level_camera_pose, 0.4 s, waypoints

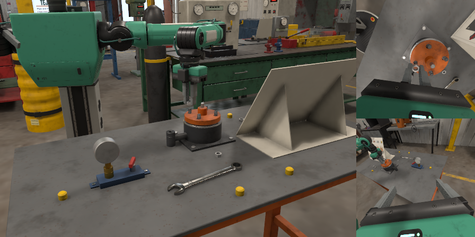R -543 90 903, 75 53 -40, -50 4 -87, 110. L 34 292 969, 0 100 -1, 77 0 -64, 18. Base. Camera 426, -1 35 94, 100 2 0
R364523476575553460450504413110 L508573492500600499577500436018 B500500500

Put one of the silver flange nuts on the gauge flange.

L508578492500600499577500436013
